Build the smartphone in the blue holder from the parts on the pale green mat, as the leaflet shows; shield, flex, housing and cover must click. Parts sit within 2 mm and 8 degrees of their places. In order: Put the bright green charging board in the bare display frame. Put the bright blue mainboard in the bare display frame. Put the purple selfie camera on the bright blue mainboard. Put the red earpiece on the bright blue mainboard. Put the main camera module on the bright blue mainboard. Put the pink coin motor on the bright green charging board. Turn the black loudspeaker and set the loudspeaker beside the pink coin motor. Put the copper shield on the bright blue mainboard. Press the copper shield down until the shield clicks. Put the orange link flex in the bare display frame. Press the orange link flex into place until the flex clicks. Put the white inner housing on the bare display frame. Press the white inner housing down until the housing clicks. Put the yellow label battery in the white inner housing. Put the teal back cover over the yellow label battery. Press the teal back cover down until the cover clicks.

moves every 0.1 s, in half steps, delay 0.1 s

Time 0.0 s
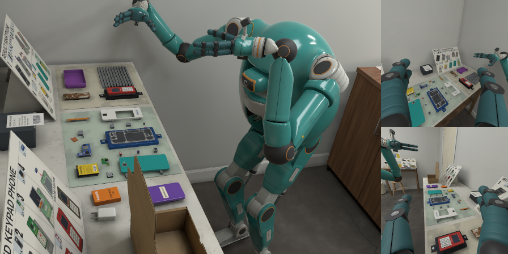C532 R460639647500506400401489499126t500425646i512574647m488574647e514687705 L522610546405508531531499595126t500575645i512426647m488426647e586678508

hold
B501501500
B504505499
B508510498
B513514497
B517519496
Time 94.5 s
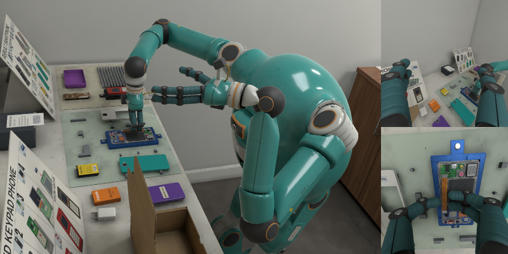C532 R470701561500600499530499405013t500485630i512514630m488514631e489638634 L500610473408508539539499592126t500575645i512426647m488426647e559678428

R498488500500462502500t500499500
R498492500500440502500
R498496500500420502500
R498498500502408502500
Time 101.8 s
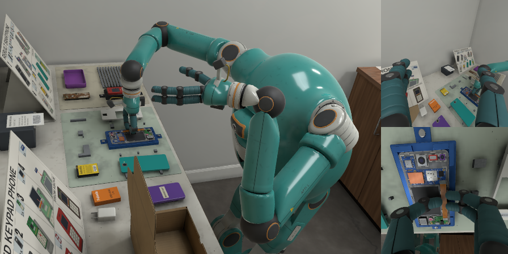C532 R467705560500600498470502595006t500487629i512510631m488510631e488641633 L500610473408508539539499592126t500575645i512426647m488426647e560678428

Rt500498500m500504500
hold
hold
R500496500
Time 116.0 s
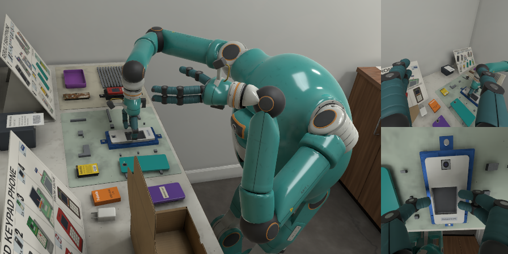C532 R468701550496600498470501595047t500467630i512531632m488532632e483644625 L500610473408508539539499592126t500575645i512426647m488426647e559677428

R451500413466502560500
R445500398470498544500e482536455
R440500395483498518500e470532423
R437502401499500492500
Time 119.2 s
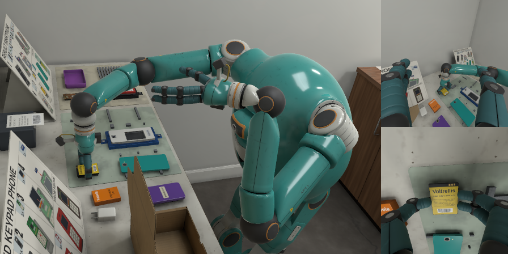C532 R440707504500600499470501595044t500469630i512530631m488530631e475652570 L500610473408508539539499592126t500575645i512426647m488426647e560677428

Rt500506498i500499499m500498499
Rm500499500
Ri500498500m500498500
Rt500505499
hold
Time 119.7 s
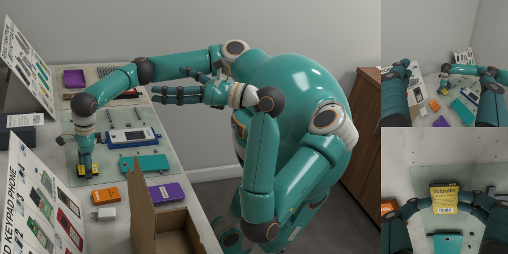C532 R440707503500600499470501595043t500470630i512530630m488530630e475652570 L500610472408508539539499592126t500575645i512426647m488426647e560678428

hold
R500482502
R501466504498500502500
R510462517490500515500
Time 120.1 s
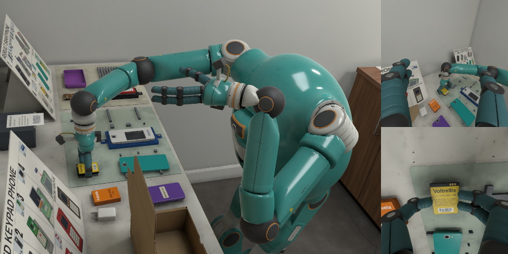C532 R440705504500600499470501596043t500471630i512530631m488530631e475651571 L500610472408508539539499592126t500575645i512426647m488426647e560678428

R522474531482500526500i500496499m500496499
R532482545480500532500
R539486556479500534500
R546490563477500535500
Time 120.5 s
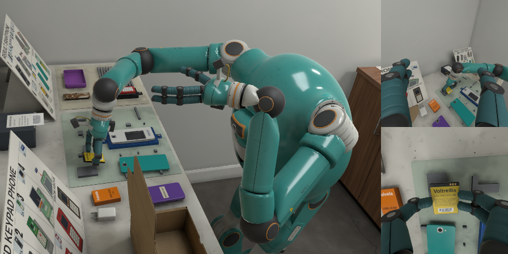C532 R445699511479597486470507595043t500471630i512530631m488530631e473650588 L500610473408508540540499592126t500575645i512426647m488426647e560678428

R551492569480500532500
R563492585489500523500
R569494598503500505500
R568498606524500471500
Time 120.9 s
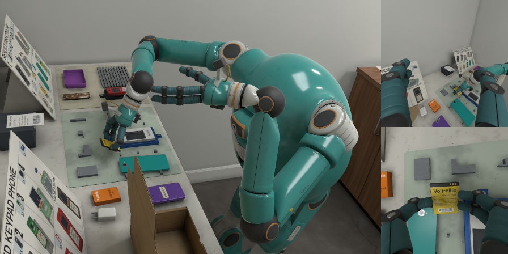C532 R456697528460588476468511594043t500471630i512530631m488530631e479649614 L500610473408508540540499592126t500575645i512426647m488426647e560678428

R561506599536500444500
R552512582530500443500
R540520562522500457500
R525524536512498473500
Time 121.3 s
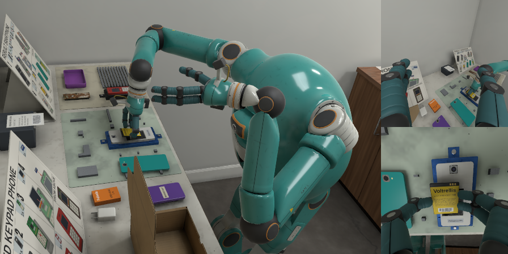C532 R469699549491599495471502596043t500471630i512530631m488530631e483642625 L500610472408508539540499592126t500575645i512426647m488426647e560678428

R510522515506498489500
R503514505503500496500
hold
hold
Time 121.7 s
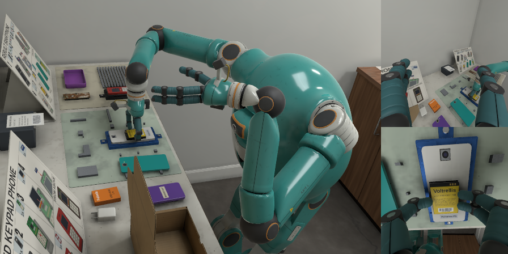C532 R472703552499600499470500595043t500471630i512530631m488530631e484643627 L500610472408508539539499592126t500575645i512426647m488426647e560678428

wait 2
R500504498
R500508498
R500508500
R500506500
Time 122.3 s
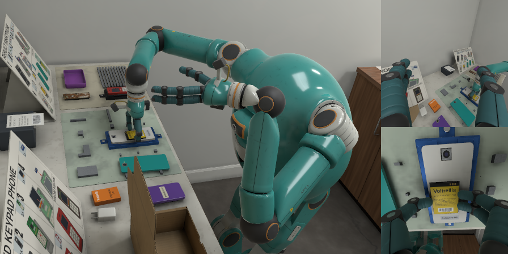C532 R472704552499600499470500595043t500471630i512530631m488530631e484643626 L500610472408508539539499592126t500575645i512426647m488426647e560678428

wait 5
Rt500502499i500498499m500498500
Rt500500499i500499500m500499500
Rt500498500i500502500m500502500
Rt500497500i500503501m500503501
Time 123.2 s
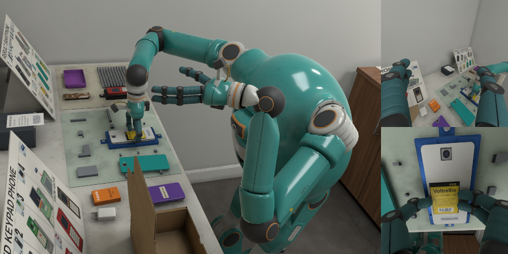C532 R472705552499600499470500595043t500470630i512530631m488530631e484644626 L500610473408508539539499592126t500575645i512426647m488426647e560678428

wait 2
Ri500502501m500502501
Ri500502501m500502501
R500498502
R500490502i500503501m500503501
